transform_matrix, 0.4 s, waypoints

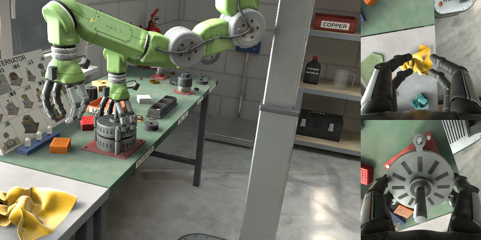R 427 69 92, 0 1 -100, -87 49 0, 125, tips 19 -71 147, 18 70 147, -18 69 147, -18 -70 147. L 394 420 240, 0 0 -100, -99 16 0, 35, tips 19 26 146, 18 -26 147, -18 -26 146, -18 26 147. Base. Camera -161 1242 614, 27 -89 -36, -95 -32 8
right matrix: -0.487 -0.873 0.001 0.427 -0.873 0.487 0.005 0.069 -0.005 0.001 -1.000 0.092; gripper: 0.125; thumb: 0.019 -0.071 0.147; index: 0.018 0.070 0.147; middle: -0.018 0.069 0.147; ring: -0.018 -0.070 0.147
left matrix: -0.164 -0.986 0.004 0.394 -0.986 0.164 -0.002 0.420 0.001 -0.004 -1.000 0.240; gripper: 0.035; thumb: 0.019 0.026 0.146; index: 0.018 -0.026 0.147; middle: -0.018 -0.026 0.146; ring: -0.018 0.026 0.147
base: 0.000 0.000 0.000

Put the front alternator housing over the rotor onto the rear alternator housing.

right matrix: -0.487 -0.874 0.002 0.426 -0.874 0.487 0.005 0.069 -0.006 0.001 -1.000 0.092; gripper: 0.126; thumb: 0.019 -0.078 0.145; index: 0.018 0.078 0.144; middle: -0.018 0.078 0.145; ring: -0.018 -0.078 0.144
left matrix: -0.163 -0.987 0.005 0.394 -0.987 0.163 0.000 0.420 -0.001 -0.005 -1.000 0.240; thumb: 0.019 0.026 0.147; index: 0.018 -0.026 0.146; middle: -0.018 -0.025 0.147
